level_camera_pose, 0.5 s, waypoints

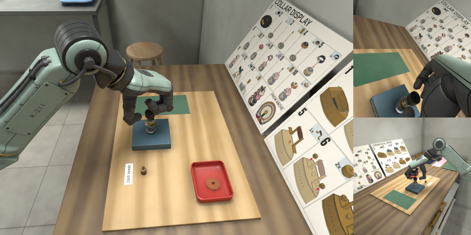R -58 395 470, 4 100 3, 77 -5 64, 26, tips 22 25 129, 22 87 131, 8 52 89, -13 49 80. Camera 480, 2 65 76, 100 -3 0
R486599368504600503577495564026t500500500i500500500m500500500r500500500

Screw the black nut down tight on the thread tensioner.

R487599368502600504535495594021t500503500i500496500r500501498
